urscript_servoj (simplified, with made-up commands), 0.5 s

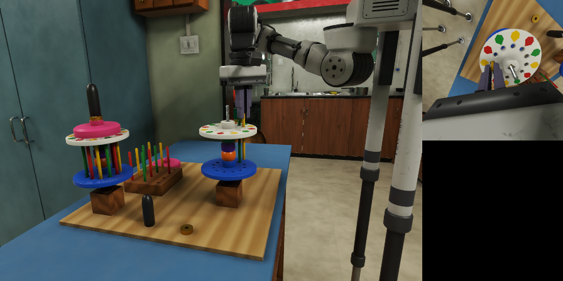R joints 39 107 -74 137 -67 88 -35, 495 172 1060, 0 0 -100, 71 70 0, 7. Torso joints 687. Base. Camera 351 862 1172, 31 -92 -25, -95 -31 -4
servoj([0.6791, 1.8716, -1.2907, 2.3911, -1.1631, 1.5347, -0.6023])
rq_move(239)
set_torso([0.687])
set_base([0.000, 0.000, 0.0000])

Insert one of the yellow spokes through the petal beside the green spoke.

servoj([0.6743, 1.8540, -1.3463, 2.4130, -1.2178, 1.5043, -0.5899])
rq_move(255)
